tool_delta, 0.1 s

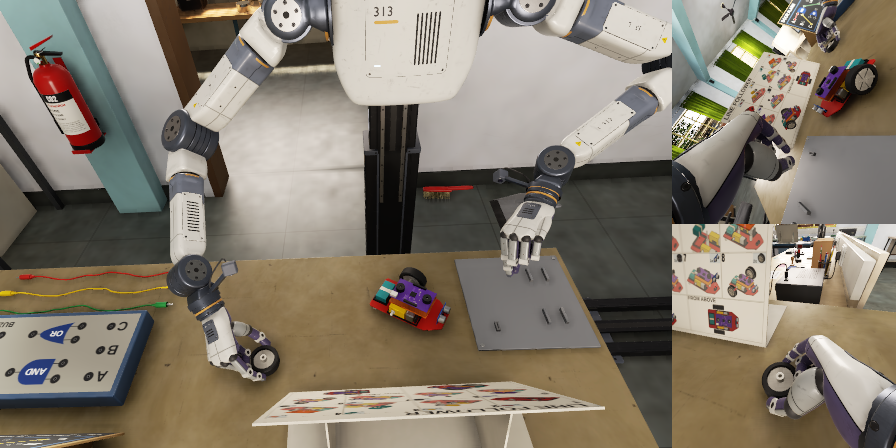R -198 759 400, 62 79 -1, -1 0 -100, 37, tips 15 11 124, 15 81 126, 6 44 66, -10 41 58, -21 40 53. L 314 665 529, -4 88 -48, 71 36 60, 0, tips 15 -37 124, 16 -57 126, 6 -44 74, -10 -41 66, -21 -39 60. Base. Camera 771, -5 70 72, 100 7 0

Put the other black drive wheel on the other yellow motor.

R503499496501498499485t501505500i501496500m500500501r500500500l500501501 L500500500t500500500i500500500m500500500r500500500l500500500 B500500500
